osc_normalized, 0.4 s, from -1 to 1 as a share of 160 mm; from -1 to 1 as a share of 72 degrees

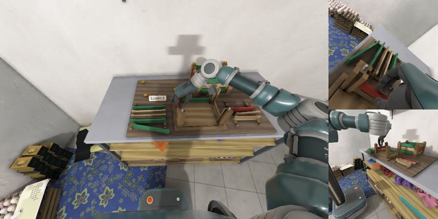R 518 -120 921, 1 1 -100, 0 100 1, 15, tips 15 32 124, 24 62 125, 7 62 125, -10 40 65, -22 40 59. Base. Camera 131 -28 1358, 63 0 -78, -2 -100 -2

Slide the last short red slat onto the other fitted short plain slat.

[0.029, -0.487, 0.159, 0.006, -0.002, -0.239, 0.68, 0.000, 0.000, 0.000, 0.000, 0.000, 0.000, 0.000, 0.000, 0.000, 0.000, 0.000, 0.000, 0.005, -0.006, 0.006, 0.000, 0.000, 0.000]
